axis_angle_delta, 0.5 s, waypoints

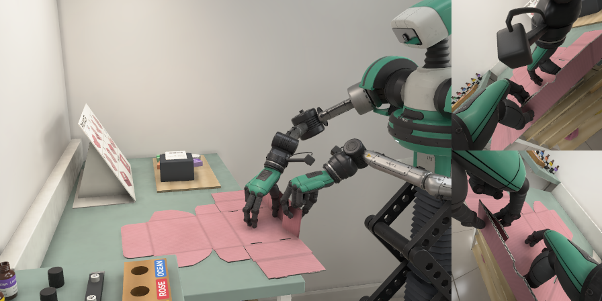R 528 -14 877, 1 0 -100, 86 50 1, 81, tips 15 -2 124, 24 93 125, 6 95 125, -10 40 66, -21 39 60. L 471 76 920, 24 -5 -97, -95 19 -24, 13, tips 16 -34 123, 23 -63 125, 6 -60 123, -10 -43 56, -22 -41 51. Base. Camera 897 1092 1377, -22 -94 -25, -97 23 -1

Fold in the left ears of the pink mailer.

right position: -0.1 -0.1 -0.9; rotation: -0.32 0.95 0.03 1.7; gripper: 7.4; thumb: 0.0 0.4 0.1; index: 0.0 -0.1 0.0; middle: 0.0 -0.3 0.1; ring: 0.0 0.0 -0.5; little: 0.1 0.0 -0.4
left position: 0.2 0.0 0.2; rotation: -0.21 0.89 -0.40 0.1; gripper: 3.2; thumb: -0.1 1.0 0.1; index: 0.1 -1.1 0.1; middle: 0.1 -0.9 0.2; ring: 0.0 0.4 0.7; little: 0.0 0.2 0.5
base: 0.0 0.0 0.0
